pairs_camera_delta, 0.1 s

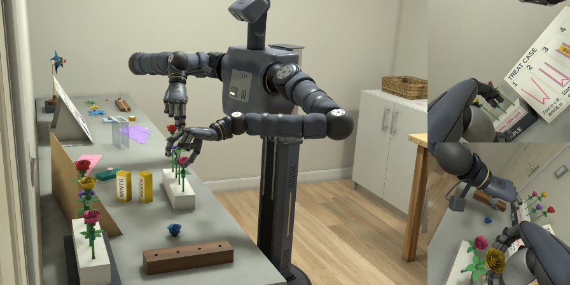R -113 -66 1769, -2 96 29, 0 29 -96, 37, tips 15 19 124, 24 70 125, 6 70 125, -10 40 63, -21 39 57. L -109 47 1587, -51 84 -17, 76 53 38, 50, tips 15 -15 124, 24 -79 126, 6 -79 125, -10 -40 66, -22 -39 59. Base. Camera 732, 2 -96 -29

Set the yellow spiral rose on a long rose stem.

R: position x=-1 y=+7 z=+2 grip=-4 thumb thumb_x=+0 thumb_y=+2 thumb_z=+0 index index_x=+0 index_y=+0 index_z=+0 middle middle_x=+0 middle_y=-1 middle_z=+0 ring ring_x=+0 ring_y=+0 ring_z=+0 little little_x=+0 little_y=+0 little_z=+0 | L: position x=+0 y=+0 z=+0 grip=+1 thumb thumb_x=+0 thumb_y=+0 thumb_z=+0 index index_x=+0 index_y=+0 index_z=+0 middle middle_x=+0 middle_y=+1 middle_z=+0 ring ring_x=-1 ring_y=+0 ring_z=+0 little little_x=+0 little_y=+0 little_z=+0 | base forward=+0 left=+0 turn_left=+0.0
